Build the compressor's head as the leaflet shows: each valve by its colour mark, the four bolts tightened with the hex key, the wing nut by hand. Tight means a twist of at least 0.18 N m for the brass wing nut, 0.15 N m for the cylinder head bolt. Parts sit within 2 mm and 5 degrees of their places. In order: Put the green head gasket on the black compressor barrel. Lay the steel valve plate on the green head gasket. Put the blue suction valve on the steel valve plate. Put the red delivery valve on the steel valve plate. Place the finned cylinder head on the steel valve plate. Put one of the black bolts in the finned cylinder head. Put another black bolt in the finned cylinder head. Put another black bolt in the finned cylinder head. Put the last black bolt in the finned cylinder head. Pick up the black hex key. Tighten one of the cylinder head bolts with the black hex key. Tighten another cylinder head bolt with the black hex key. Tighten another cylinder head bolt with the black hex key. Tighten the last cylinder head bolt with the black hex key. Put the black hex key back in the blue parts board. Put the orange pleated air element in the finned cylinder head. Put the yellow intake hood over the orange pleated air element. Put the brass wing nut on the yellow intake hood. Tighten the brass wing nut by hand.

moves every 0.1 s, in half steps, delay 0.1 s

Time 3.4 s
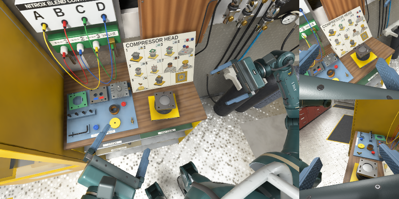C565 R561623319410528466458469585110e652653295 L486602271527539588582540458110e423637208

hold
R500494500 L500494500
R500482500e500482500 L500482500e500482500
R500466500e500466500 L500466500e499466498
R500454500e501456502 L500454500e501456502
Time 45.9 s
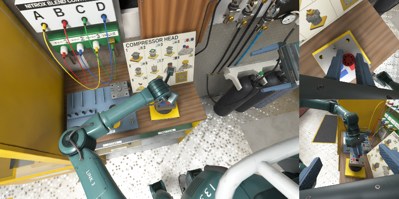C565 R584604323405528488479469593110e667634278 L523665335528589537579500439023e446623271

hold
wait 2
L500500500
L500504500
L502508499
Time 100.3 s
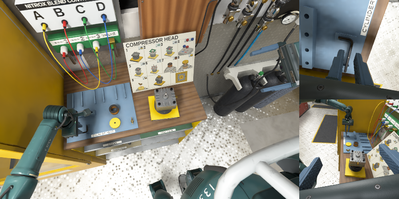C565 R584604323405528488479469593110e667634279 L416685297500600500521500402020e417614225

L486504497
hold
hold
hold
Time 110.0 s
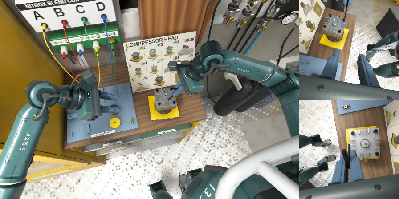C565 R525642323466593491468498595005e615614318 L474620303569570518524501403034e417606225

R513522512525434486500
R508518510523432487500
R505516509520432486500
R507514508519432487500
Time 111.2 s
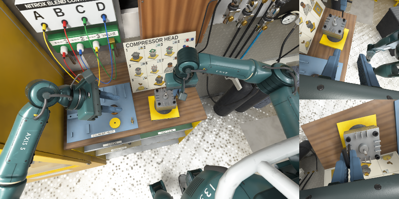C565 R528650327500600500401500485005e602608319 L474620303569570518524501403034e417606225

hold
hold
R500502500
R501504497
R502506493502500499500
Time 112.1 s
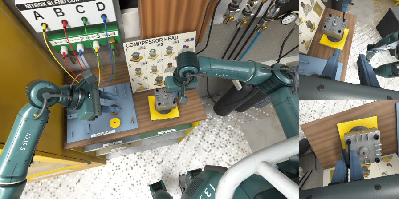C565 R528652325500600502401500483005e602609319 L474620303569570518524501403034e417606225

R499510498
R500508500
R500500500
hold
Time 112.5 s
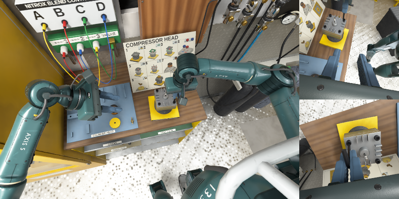C565 R528653325500600502401500483005e602609319 L474620303569570518524501403034e417606225

hold
hold
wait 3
R500496496
R502494493
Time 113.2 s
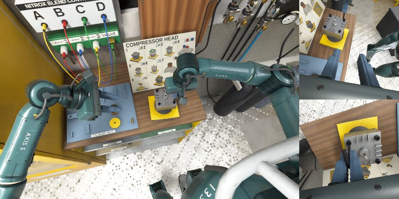C565 R528653325500600502401500483005e602609319 L474620303569570518524501403034e417606225

R502498495
R502504499
R500508500
R498508501
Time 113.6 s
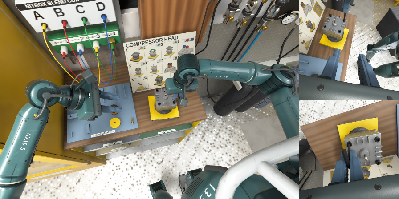C565 R529653324500600502401500483005e603609319 L474620303569570518524501403034e417606225

hold
R500504500500510500500
R500502500500550500500
R500500500500586500500
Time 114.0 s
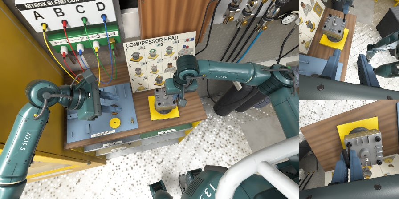C565 R529654324500600502400500491005e603610319 L474620303569570518524501403034e417606225

R498500501500602500500
R498500501500604500500
R500500500501604502500e498490501
R500500500501604502500e503480501
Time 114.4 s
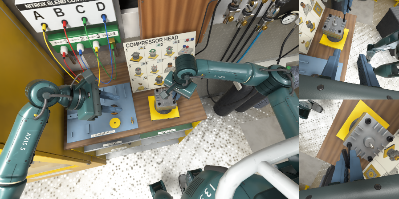C565 R528654324501600501422501563005e601610319 L474620303569570518524501403034e417606225

R500500500500606500500
R498500501500604500500
R500500500500604500500
R500500500501604502500
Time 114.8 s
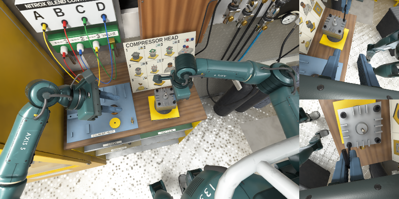C565 R528654324502600500492500600005e602608319 L474620303569570518524501403034e417606225

R500500500500604500500
R500500500500604500500
R500500500500606500500
R500500500500604500500
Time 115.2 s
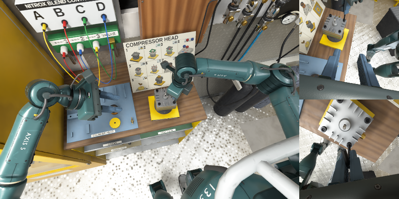C565 R528654325501600499566500575005e602609319 L474620303569570518524501403034e417606225

R500500500500604500500
R502500499501604502500
R502500499501604502500
R500500500498604501500
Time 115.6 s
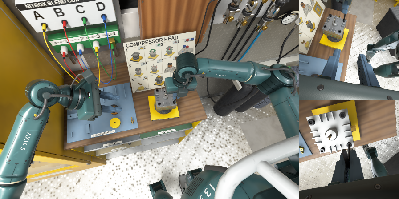C565 R529654325500600499600500506005e603609319 L474620303569570518524501403034e417606225

R500500500498606501500
R502500499500606500500
R500500500500468500500
hold
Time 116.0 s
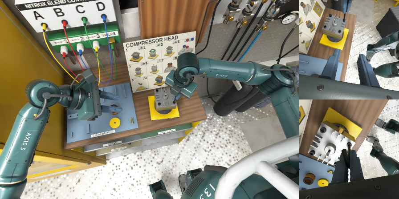C565 R529654325499600499581500441005e603610319 L474620303569570518524501403034e417606225

hold
hold
hold
hold
R500500500500544500500
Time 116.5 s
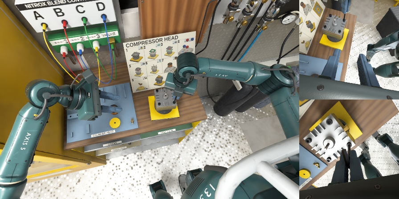C565 R529654325500600499595500470005e603610319 L474620303569570518524501403034e417606225

R500502500500588500500
R500502500500604500500
R500502500501598502500
R500502500501560502500
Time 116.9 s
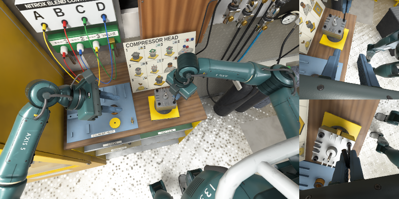C565 R529654325499600499560500420005e603610319 L474620303569570518524501403034e417606225

R500502500500522500500
hold
hold
R500494500
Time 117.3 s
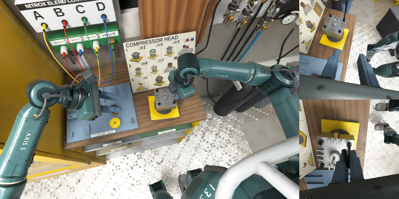C565 R529654325499600499544500410005e603610319 L474620303569570518524501403034e417606225

R500490500500492500500
R500488500500454500500
R498496501500414500500
R498500501500396500500
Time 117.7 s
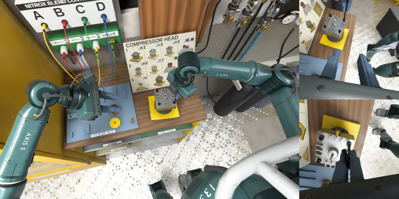C565 R529653325499600499565500424005e603609319 L474620303569570518524501403034e417606225

R498500501500394500500
R498500501500394500500
R500500500500394500500
R500500500500394500500
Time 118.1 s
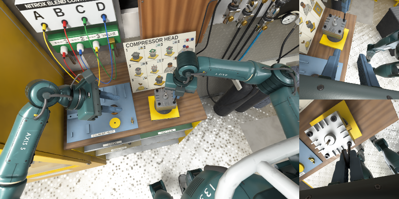C565 R528653325500600499600500494005e602609319 L474620303569570518524501403034e417606225

R498500501500394500500
R497500499500394500500
R499500498500394500500
R499500498500392500500
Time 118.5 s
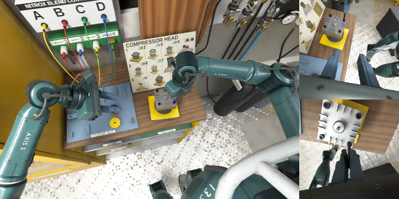C565 R528653325501600499573500568005e602608319 L474620303569570518524501403034e417606225

R499500498499392498500
R499500498499394498500
R500500500500394500500
R500500500500394500500
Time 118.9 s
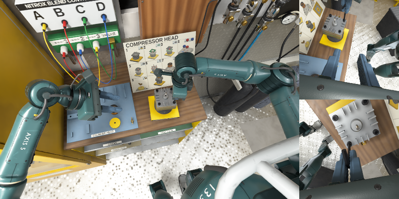C565 R528653324502600500500500600005e601608319 L474620303569570518524501403034e417606225

R502500499500394500500
R501500497500394500500
R501500497500392500500
R500500500499392498500
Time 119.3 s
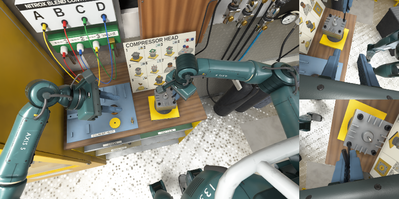C565 R528653324501600501427499568005e602607319 L474620303569570518524501403034e417606225

R501500502499394498500
R502500499500394500500
R502500499500394500500
R501500502499394498500
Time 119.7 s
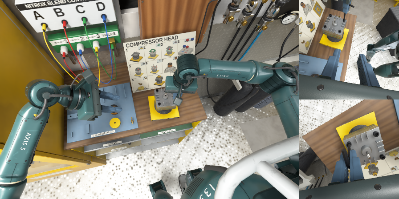C565 R529653324500600502400500494005e603607319 L474620303569570518524501403034e417606225

R501500502499394498500
R500500500500394500500
R502500499500402500500
R502500499500438500500
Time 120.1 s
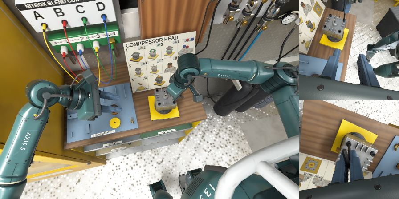C565 R529653324499600501435500424005e604607319 L474620303569570518524501403034e417606225

hold
hold
hold
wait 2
R500504500
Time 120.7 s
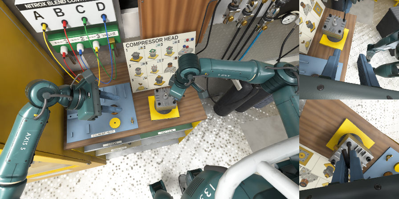C565 R529653324498600501450500413005e604607319 L474620303569570518524501403034e417606225

R500508500
R500508500
hold
R500500500500524500500
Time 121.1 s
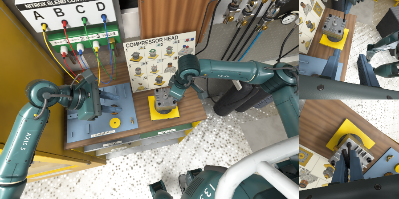C565 R529655324499600501450500413005e604608319 L474620303569570518524501403034e417606225

R500500500500566500500
R498500501500596500500
R498500501500606500500
R500500500501606502500
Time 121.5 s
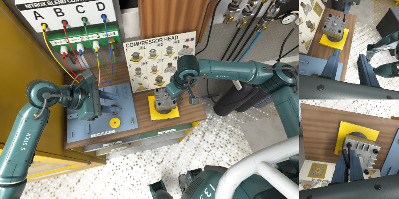C565 R529655324500600501412500452005e604608319 L474620303569570518524501403034e417606225

R500500500501604502500
R498500501500606500500
R498500501500606500500
R498500501501606502500
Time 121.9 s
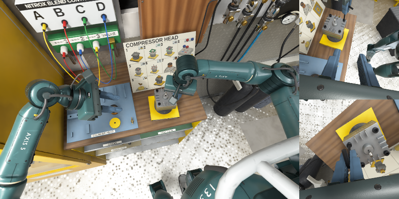C565 R528655324501600501405500530005e603608319 L474620303569570518524501403034e417606225

R500500500501606502500
R498500501500606500500
R498500501500606500500
R500500500502606499500
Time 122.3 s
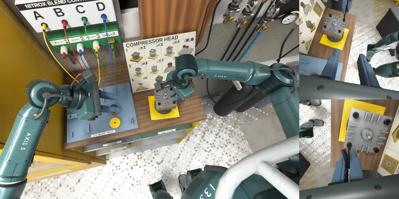C565 R528655324501600500456500590005e602609319 L474620303569570518524501403034e417606225

R500500500500606500500
R501500502500606500500
R501500502500606500500
R501500502500606500500
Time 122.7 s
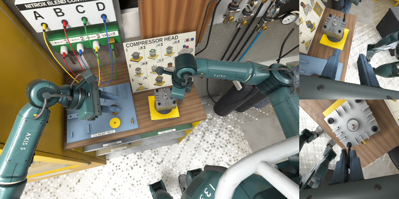C565 R528655325502600499535500594005e602609319 L474620303569570518524501403034e417606225

R501500502500606500500
R500500500502606499500
R502500499502606499500
R502500499501606502500
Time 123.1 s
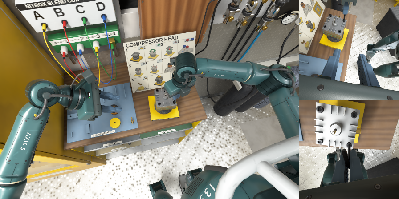C565 R528655325501600499592500539005e602610319 L474620303569570518524501403034e417606225

R502500499501606502500
R500500500500606500500
R500500500500608500500
R500500500500496500500
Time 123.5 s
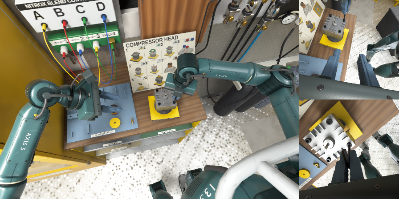C565 R529655325499600499592500460005e603611319 L474620303569570518524501403034e417606225

hold
hold
hold
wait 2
R500500500500530500500
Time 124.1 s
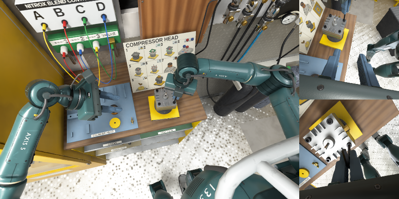C565 R529655325499600499596500472005e603610319 L474620303569570518524501403034e417606225

R500500500500560500500
R500500500500570500500
R500500500500572500500
R502500499501572502500
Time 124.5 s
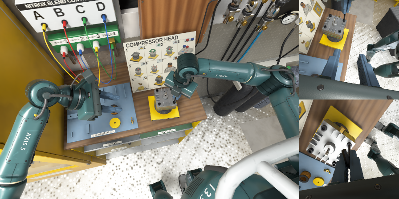C565 R529655325499600499580500440005e603611319 L474620303569570518524501403034e417606225

R502500499501568502500
R500500500500542500500
hold
hold
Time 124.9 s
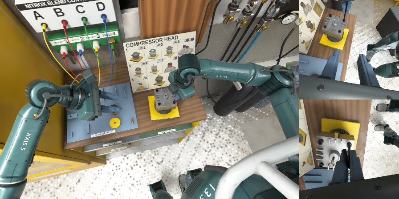C565 R529655325498600500545500411005e604611319 L474620303569570518524501403034e417606225

R500494500500500500500
R500488500500492500500
R500488500500454500500
R500496500500414500500
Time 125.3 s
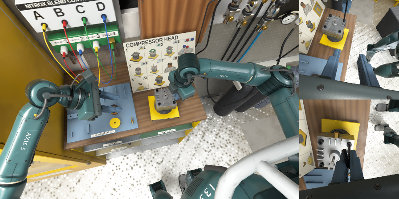C565 R529654325499600499547500412005e603611319 L474620303569570518524501403034e417606225

R498500501500398500500
R498500501500394500500
R498500501500394500500
R500500500500394500500
